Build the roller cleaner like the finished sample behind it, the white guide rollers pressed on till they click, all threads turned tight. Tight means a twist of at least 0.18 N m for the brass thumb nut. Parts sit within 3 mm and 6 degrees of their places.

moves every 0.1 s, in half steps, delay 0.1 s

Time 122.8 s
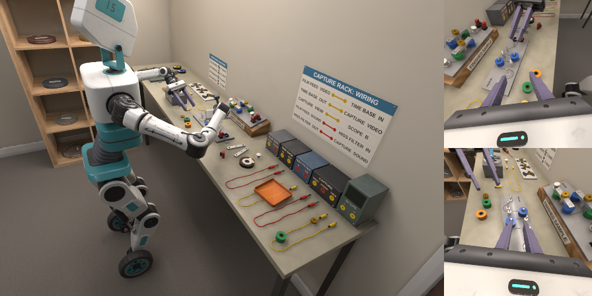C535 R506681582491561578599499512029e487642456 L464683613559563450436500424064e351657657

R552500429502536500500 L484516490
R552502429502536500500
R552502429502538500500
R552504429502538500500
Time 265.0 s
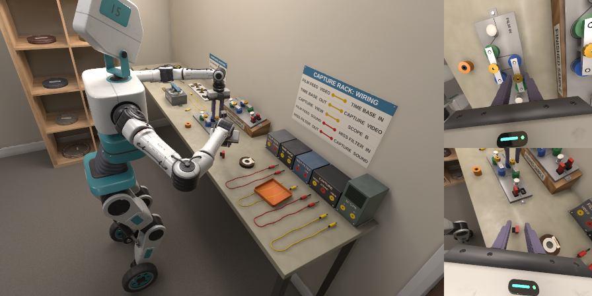C535 R518681521504576565600500494037e484636409 L508687601499600499582501557034e434627609

L500498500502392500500
L500500500500390502500
L500500500500390502500
L500500500500392500500
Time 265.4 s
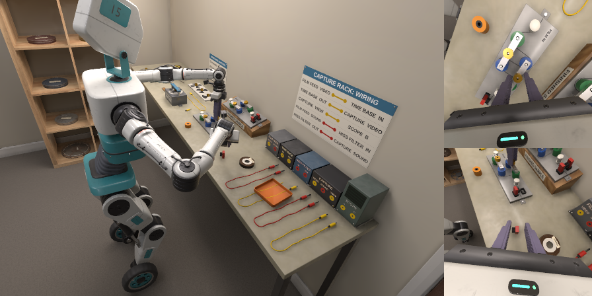C535 R518681521504575565600500494037e484636409 L508687601499600499514501599034e434628609

L500500498500392500500e498500502
L498500500500390500500
L500500500500390500500
L500502500500390502500
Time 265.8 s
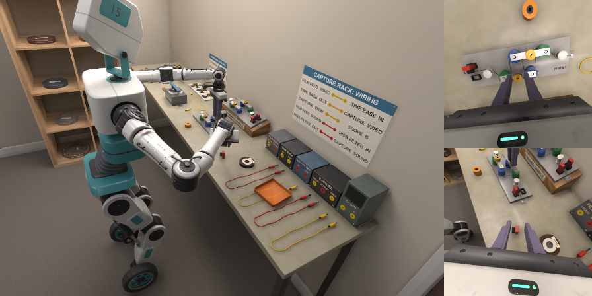C535 R518681521504575565600500494037e484636409 L508687601500600499438500578034e434629609

L500500500500392502500
L500498500500392500500e500498502
L500500500500390500500
L500500500500390500500
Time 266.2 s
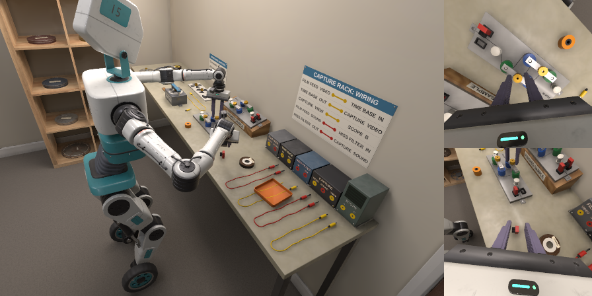C535 R518681521504575565600500494037e484636409 L508687601499600499400499508034e434629609

L500500500500392500500
L500500500500392500500
L500500500500390502500
L500500500500390502500e502498498
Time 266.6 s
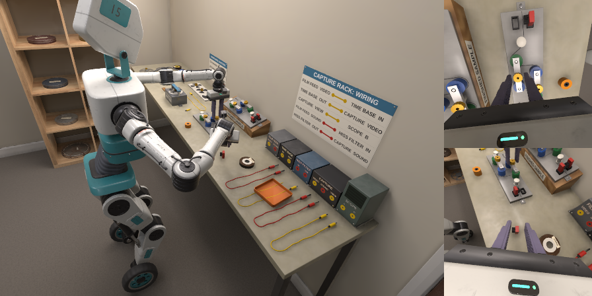C535 R518681522504575565600500494037e484636409 L508687601499600499426499433034e434631608

L500500500500416500500
L500500500500460500500
L500500500500490500500
hold
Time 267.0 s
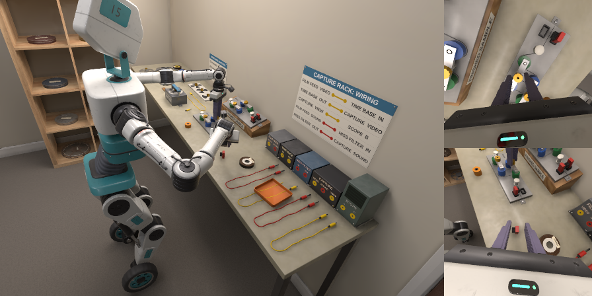C535 R518681522504575565600500494037e484636409 L508687601499600499457499410034e434631608

L500500500502500500466
hold
hold
hold
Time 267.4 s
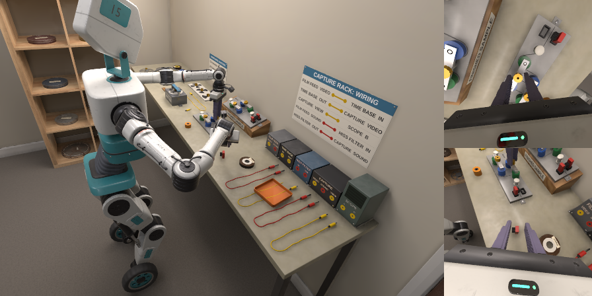C535 R518681521504575565600500494037e484636409 L508687601499600500457500410029e434631608

hold
hold
L500500500498524500500
L500500500498568500500
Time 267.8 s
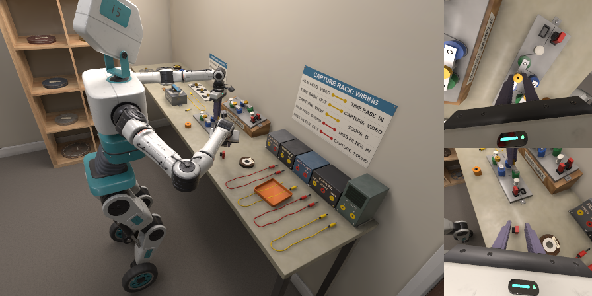C535 R518681521504575565600500494037e484636409 L508687601499600499451499413025e434631608

L500500500500598500500
L500500500500608500500
L500500500500610500500
L500500500498608498500e497492507
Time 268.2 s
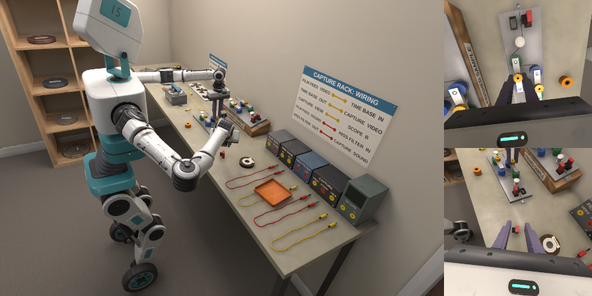C535 R518681522504575565600500494037e484636409 L508687601499600500404499472025e435630608

L500500500498608498500
L500500500500610500500
L500500500500610500500
L500500500500608498500
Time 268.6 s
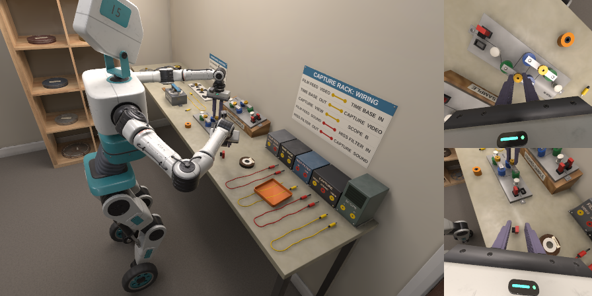C535 R518681521504575565600500494037e484636409 L508687601499600499414500550024e434629608

L498500500500608498500e499492506
L498500500500610500500
L498500500498610500500
L498500500498608500500
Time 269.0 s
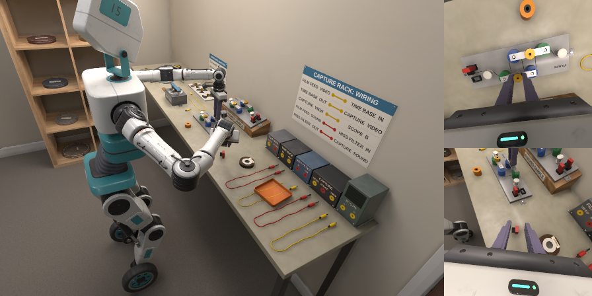C535 R518681521504575566600500494037e484635409 L508687601499600500488500599024e434628609

L498500500500608500500
L498500500500608500500
L498500500498608500500e498494502
L498500500498610500500
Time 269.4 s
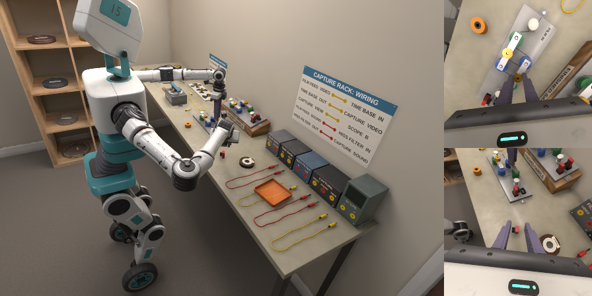C535 R518681521504576565600500494037e484636409 L508687601500600499563501577024e434627609

L498500502498610500500
L498500502500608500500
L498500502500608500500e498492502
L498500502500608500500
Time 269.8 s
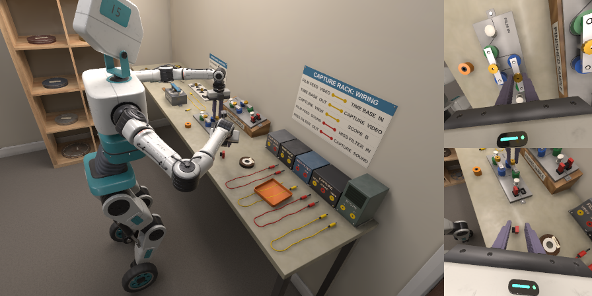C535 R518681521504575565600500494037e484636409 L508687601499600499600501507024e434627609

L498500502500608500500
L498500502500610498500
L500500502498610498500
L500498502498608500500
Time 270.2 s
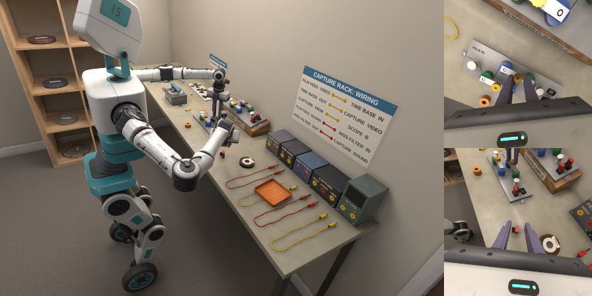C535 R518681521504575565600500494037e484636409 L508687601499600499580500439024e434626609

L500498502500608498500e499492504
L500498502500608498500
L500498502500584498500
L500498502500542500500
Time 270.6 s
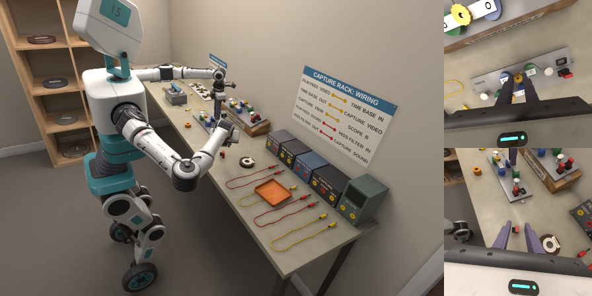C535 R518681521504575565600500494037e484636409 L508687601499600500518500402024e434626609

hold
hold
L500498500500498500510
hold
hold
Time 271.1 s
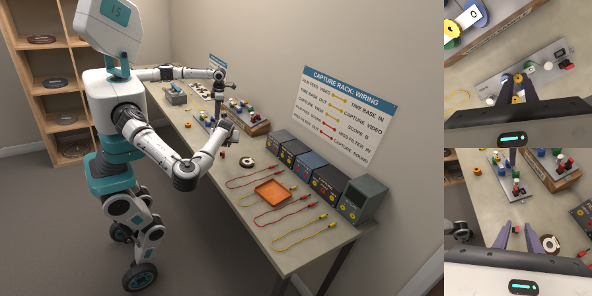C535 R518681522504575565600500494037e484636409 L508687601499600500513500401026e434626609

hold
L500500500500494500500
L500502500500456500500
L500502500500414500500
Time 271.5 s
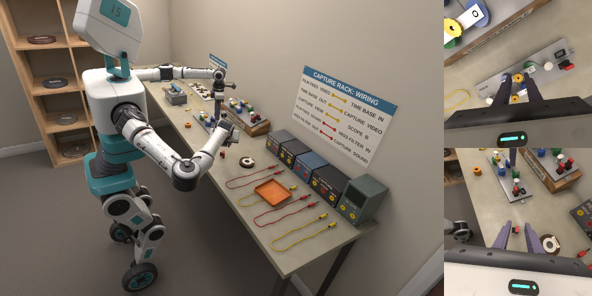C535 R518681522504575565600500494037e484636409 L508687601499600500527500404034e434626609

L500500500500394500500e496500503
L500500498500392500500
L500500500500392500500
L500500500500392502500
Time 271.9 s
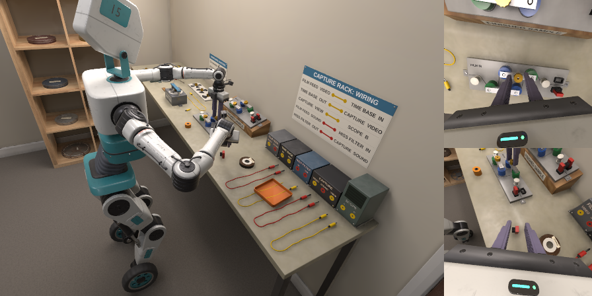C535 R518681521504575565600500494037e484636409 L508687601500600499588500452034e434626610

L500500500500390502500e500496498
L500500500500390500500
L500500500500392500500
L500500500500392502500
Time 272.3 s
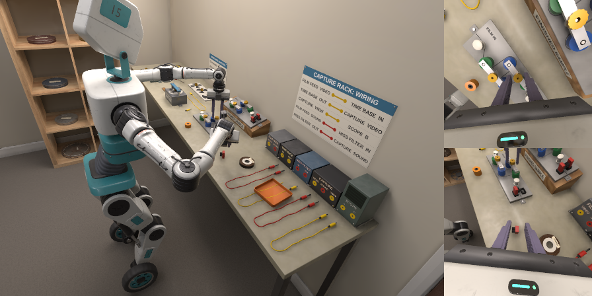C535 R518681521504575565600500494037e484636409 L508687601500600499598500521034e434626610

L500500500500392502500
L500500500500392500500
L498502500500390500500
L500500500500390502500e500496498
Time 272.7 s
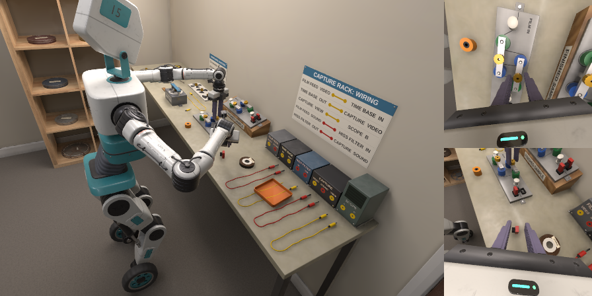C535 R518681522504575565600500494037e484636409 L508687601500600499552501585034e434628609

L500500500500392502500
L500498500500392500500
L500500498500392500500
L500500500500390502500
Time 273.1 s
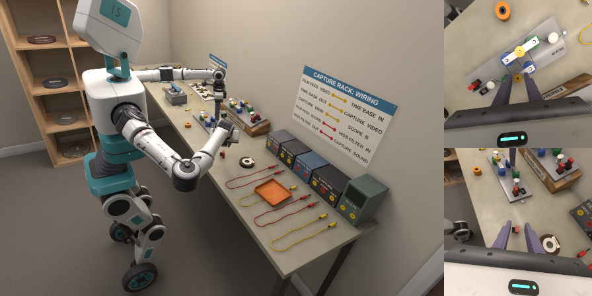C535 R518681522504575565600500494037e484636409 L508687601500600499464501593034e434628609

L500502500500390502500
L500502500500392500500e500500502
L500500500500392500500
L500498500500392500500
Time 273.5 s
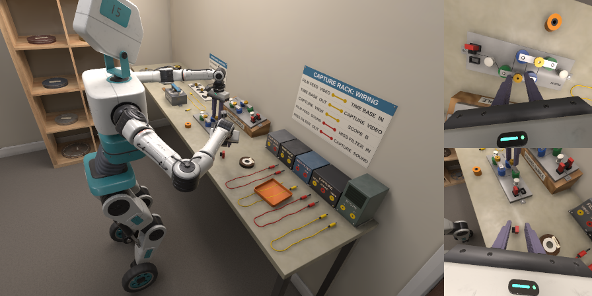C535 R518681521504575565600500494037e484636409 L508687601500600499411500546034e434629609

L500500498500392502500
L500500500500392502500
L500500500500390500500
L500500502502390500500e496502503
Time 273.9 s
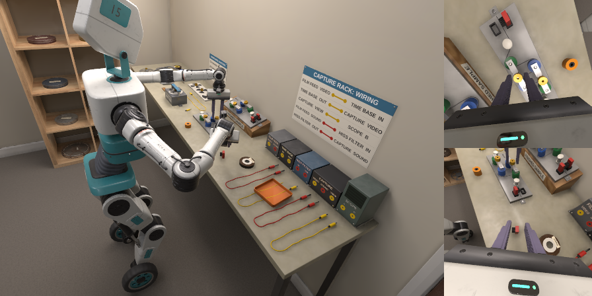C535 R518681521504575565600500494037e484636409 L508687601499600499405499468034e434631608

L500500502500392500500
L500500500500400500500
L498502500500436502500
L500500498500476500500
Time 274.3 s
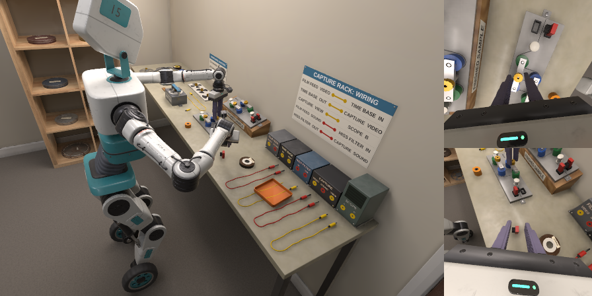C535 R518681522504575565600500494037e484636409 L508687601499600499456499410034e434631608

hold
L500500500500500500466
L500500502
hold
